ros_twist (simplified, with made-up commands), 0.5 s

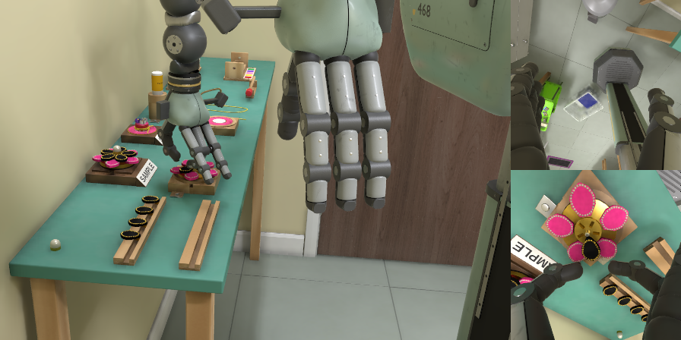R 436 -335 55, 1 -1 -100, -50 86 -2, 27, tips 0 -24 129, 23 99 133, 0 21 131, -23 102 129. L 404 268 311, 0 0 -100, 0 -100 0, 126, tips 0 76 145, 23 -74 147, 0 -74 147, -23 -74 147. Base. Camera 570 704 488, -24 -89 -39, -97 24 4

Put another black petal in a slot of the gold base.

right_twist: {linear: {x: 0.122, y: 0.201, z: 0.039}, angular: {x: -0.03, y: -0.02, z: -0.90}}
right_gripper: {position: 0.028}
right_thumb: {thumb_x: 0.000, thumb_y: 0.000, thumb_z: 0.000}
right_index: {index_x: 0.000, index_y: 0.000, index_z: 0.000}
right_middle: {middle_x: 0.000, middle_y: 0.000, middle_z: 0.000}
right_ring: {ring_x: 0.000, ring_y: 0.000, ring_z: 0.000}
left_twist: {linear: {x: 0.001, y: 0.001, z: -0.001}, angular: {x: 0.00, y: 0.00, z: 0.00}}
left_gripper: {position: 0.126}
left_thumb: {thumb_x: 0.000, thumb_y: 0.000, thumb_z: 0.000}
left_index: {index_x: 0.000, index_y: 0.000, index_z: 0.000}
left_middle: {middle_x: 0.000, middle_y: 0.000, middle_z: 0.000}
left_ring: {ring_x: 0.000, ring_y: 0.000, ring_z: 0.000}
cmd_vel: {linear: {x: 0.000, y: 0.000}, angular: {z: 0.000}}
